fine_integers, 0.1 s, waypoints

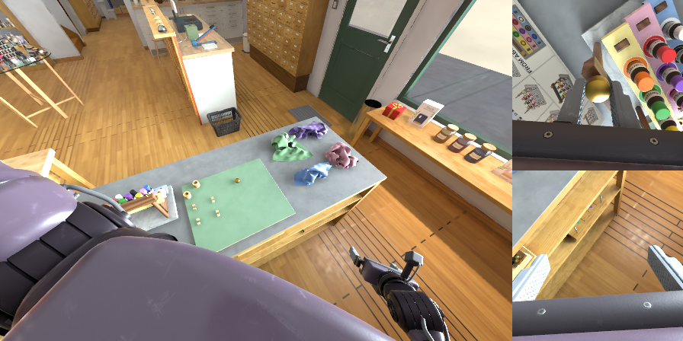R 370 -259 233, 64 0 -77, 1 -100 0, 110. L 78 711 244, 1 0 -100, 98 19 1, 27. Base. Camera 120 34 835, 56 25 -79, 41 -91 0
36977,-25910,23292,29501,107,10735,11000,7804,71098,24447,19944,24198,45,2689,0,0,0

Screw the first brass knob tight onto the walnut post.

36913,-25888,23328,29502,110,10742,11000,7821,71074,24449,20512,23687,13,3735,-3,2,4
